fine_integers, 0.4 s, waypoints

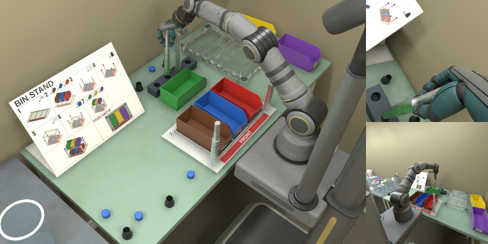R 665 -13 213, 0 0 -100, 95 30 0, 12, tips 13 23 105, 18 49 105, 3 47 106. Base. Camera -201 884 1146, 44 -51 -74, -75 -66 1
66487,-1315,21324,18539,25333,6,1221,1286,2301,10476,1789,4913,10495,346,4652,10553,0,0,0

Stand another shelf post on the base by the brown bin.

59821,5328,26336,11766,29158,52,0,1382,3497,10179,1697,4219,10297,345,4152,10353,0,5,0
